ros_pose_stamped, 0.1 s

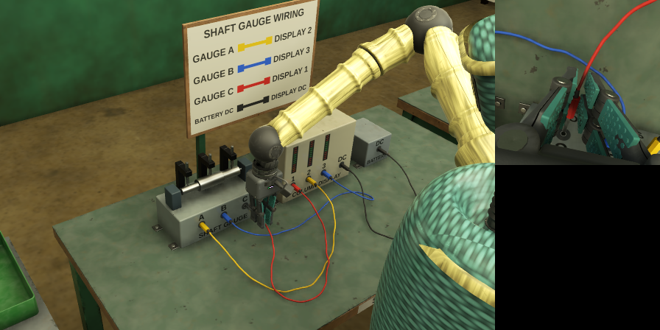R 628 -190 927, 2 -1 -100, 26 97 0, 12. Base. Camera -47 740 1869, 51 -65 -56, -78 -63 2
pose: {position: {x: 0.6276, y: -0.1901, z: 0.9273}, orientation: {x: 0.131, y: 0.991, z: -0.003, w: 0.013}}
gripper: {position: 0.0124}
base: {forward: 0.0000, left: 0.0000, turn_left: 0.000}

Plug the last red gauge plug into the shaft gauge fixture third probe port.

pose: {position: {x: 0.6349, y: -0.1909, z: 0.9259}, orientation: {x: 0.132, y: 0.991, z: -0.002, w: 0.014}}
gripper: {position: 0.0063}
